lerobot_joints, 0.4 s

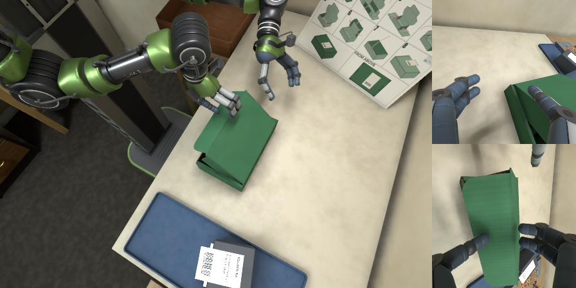R joints -34 1 104 4 -110 37, 467 -5 172, 55 -2 -83, 83 -2 55, 43, tips 0 -31 130, 12 29 131, -12 30 130. L joints 14 1 84 70 -87 33, 573 152 157, 65 -44 -62, -39 -89 22, 81, tips 0 49 146, 12 -48 146, -12 -48 147. Torso joints 818. Base. Camera 628 -262 706, -25 28 -93, 87 48 -9
{"right_j1.pos": -34.1, "right_j2.pos": 1.2, "right_j3.pos": 103.8, "right_j4.pos": 3.9, "right_j5.pos": -110.0, "right_j6.pos": 37.0, "right_grip.pos": 34, "right_thumb_x.pos": 0.0, "right_thumb_y.pos": -30.6, "right_thumb_z.pos": 129.6, "right_index_x.pos": 11.5, "right_index_y.pos": 29.3, "right_index_z.pos": 130.7, "right_middle_x.pos": -11.5, "right_middle_y.pos": 29.6, "right_middle_z.pos": 130.3, "left_j1.pos": 13.7, "left_j2.pos": 1.3, "left_j3.pos": 84.2, "left_j4.pos": 70.5, "left_j5.pos": -86.9, "left_j6.pos": 33.3, "left_grip.pos": 64, "left_thumb_x.pos": 0.0, "left_thumb_y.pos": 49.5, "left_thumb_z.pos": 145.6, "left_index_x.pos": 11.5, "left_index_y.pos": -48.3, "left_index_z.pos": 146.4, "left_middle_x.pos": -11.5, "left_middle_y.pos": -48.2, "left_middle_z.pos": 146.8, "t1.pos": 817.7, "forward.pos": 0.0, "left.pos": 0.0, "turn_left.pos": 0.0}

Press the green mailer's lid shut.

{"right_j1.pos": -34.1, "right_j2.pos": 1.1, "right_j3.pos": 103.8, "right_j4.pos": 3.8, "right_j5.pos": -109.7, "right_j6.pos": 37.0, "right_grip.pos": 34, "right_thumb_x.pos": 0.0, "right_thumb_y.pos": -31.3, "right_thumb_z.pos": 130.1, "right_index_x.pos": 11.5, "right_index_y.pos": 28.7, "right_index_z.pos": 130.9, "right_middle_x.pos": -11.5, "right_middle_y.pos": 29.8, "right_middle_z.pos": 130.4, "left_j1.pos": -5.4, "left_j2.pos": 18.0, "left_j3.pos": 67.2, "left_j4.pos": 54.1, "left_j5.pos": -79.3, "left_j6.pos": 62.7, "left_grip.pos": 64, "left_thumb_x.pos": 0.0, "left_thumb_y.pos": 49.9, "left_thumb_z.pos": 145.4, "left_index_x.pos": 11.5, "left_index_y.pos": -48.3, "left_index_z.pos": 146.4, "left_middle_x.pos": -11.5, "left_middle_y.pos": -48.1, "left_middle_z.pos": 146.9, "t1.pos": 817.6, "forward.pos": 0.0, "left.pos": 0.0, "turn_left.pos": 0.0}
